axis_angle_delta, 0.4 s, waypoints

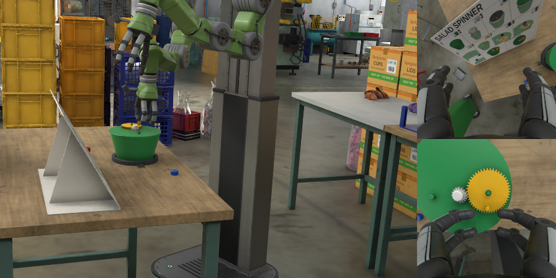R 375 -20 121, 4 -3 -100, -39 -92 1, 34, tips 19 -25 131, 18 25 130, -18 25 131, -18 -25 131. L 631 247 370, 34 3 -94, -72 -63 -28, 126, tips 18 74 147, 18 -74 147, -18 -74 147, -18 74 147. Base. Camera 1625 1658 572, -66 -71 -23, -74 67 5

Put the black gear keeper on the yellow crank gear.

right position: 0.0 0.0 4.8; rotation: 0.07 0.59 -0.80 0.1; gripper: 3.5; thumb: 0.0 0.0 0.0; index: 0.0 0.0 0.0; middle: 0.0 0.0 0.0; ring: 0.0 0.0 0.0
left position: 0.0 0.0 0.0
base: 0.0 0.0 0.0
